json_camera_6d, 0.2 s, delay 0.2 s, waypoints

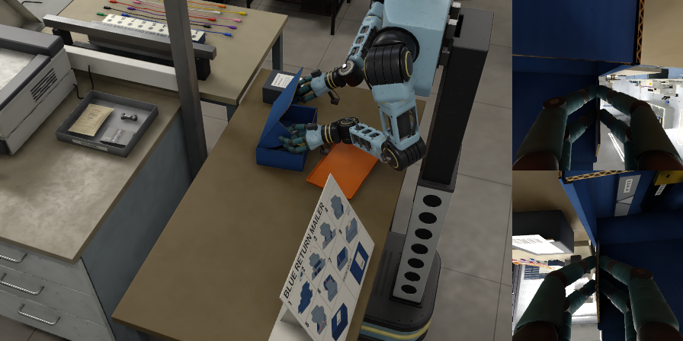R 142 -271 2108, -76 20 62, -36 65 -66, 0, tips 18 -7 131, 19 7 131, -19 7 130, -19 -6 130. L 93 -99 1982, -91 12 39, -18 75 -64, 0, tips 19 4 129, 19 -6 130, -19 -6 130, -19 7 131. Base. Camera 1491, -4 -69 -72
{"right": {"position": [0.142, -0.271, 2.108], "rotation": [0.538, 0.729, 0.424, -0.363, 0.654, -0.663], "gripper": 0.000, "thumb": [0.018, -0.007, 0.131], "index": [0.019, 0.007, 0.131], "middle": [-0.019, 0.007, 0.130], "ring": [-0.019, -0.006, 0.130]}, "left": {"position": [0.093, -0.099, 1.982], "rotation": [0.366, 0.655, 0.661, -0.175, 0.746, -0.643], "gripper": 0.000, "thumb": [0.019, 0.004, 0.129], "index": [0.019, -0.006, 0.130], "middle": [-0.019, -0.006, 0.130], "ring": [-0.019, 0.007, 0.131]}, "base": [0.000, 0.000, 0.000]}

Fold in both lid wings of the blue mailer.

{"right": {"position": [0.149, -0.264, 2.113], "rotation": [0.449, 0.736, 0.506, -0.334, 0.664, -0.669], "gripper": 0.000, "thumb": [0.018, 0.007, 0.124], "index": [0.019, -0.014, 0.118], "middle": [-0.019, -0.014, 0.118], "ring": [-0.019, 0.013, 0.119]}, "left": {"position": [0.097, -0.089, 1.990], "rotation": [0.252, 0.670, 0.698, -0.222, 0.742, -0.632], "gripper": 0.000, "thumb": [0.019, -0.006, 0.123], "index": [0.019, 0.014, 0.119], "middle": [-0.019, 0.013, 0.119], "ring": [-0.019, -0.014, 0.119]}, "base": [0.000, -0.001, 0.000]}
